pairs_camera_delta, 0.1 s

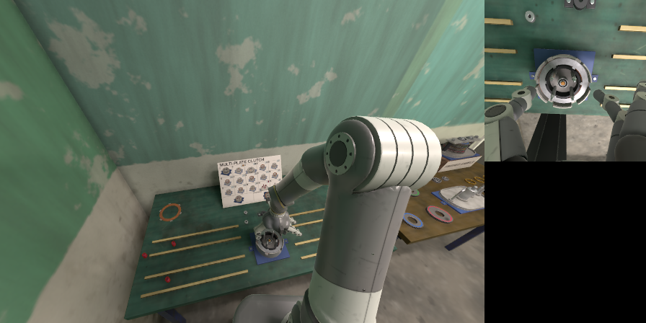R 139 339 780, -1 78 63, 98 -12 16, 109, tips 0 -67 176, 30 124 157, 0 65 178, -30 123 158. Base. Camera 864, 0 -78 -63

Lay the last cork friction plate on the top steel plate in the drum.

position x=+0 y=-10 z=-8 rotation rx=-0.4 ry=+0.2 rz=-0.1 grip=-1 thumb thumb_x=+0 thumb_y=+0 thumb_z=+0 index index_x=+0 index_y=+1 index_z=+0 middle middle_x=+0 middle_y=+0 middle_z=+0 ring ring_x=+0 ring_y=+2 ring_z=-2 | base forward=+0 left=+0 turn_left=+0.0
